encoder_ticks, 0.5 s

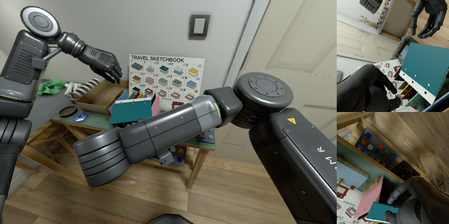R joints 112 -8 -89 111 56 -100 -56, 431 126 956, 99 0 -13, -13 23 -96, 13, tips 15 33 124, 21 61 125, 4 61 125, -12 61 121, -27 63 109. L joints 94 44 -41 76 101 -97 -71, 582 257 1040, 42 -6 -91, 14 99 0, 1, tips 15 -35 125, 16 -58 126, 7 -44 74, -10 -41 66, -22 -39 60. Torso joints 173. Base. Head 4 33. Camera 172 9 1259, 73 6 -68, 7 -100 -1
3319,1961,1036,3313,2681,915,1411,13,15,33,124,21,61,125,4,61,125,-12,61,121,-27,63,109,3115,2550,1578,2916,3198,950,1243,1,15,-35,125,16,-58,126,7,-44,74,-10,-41,66,-22,-39,60,173,0,0,2048,2092,2420

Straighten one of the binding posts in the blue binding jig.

3370,2073,1081,3320,2831,1009,1559,13,15,32,124,21,60,125,4,60,125,-12,61,121,-27,63,109,3114,2550,1578,2916,3198,950,1242,1,16,-36,125,16,-58,126,7,-44,74,-10,-41,66,-21,-39,60,174,0,0,2048,2092,2420
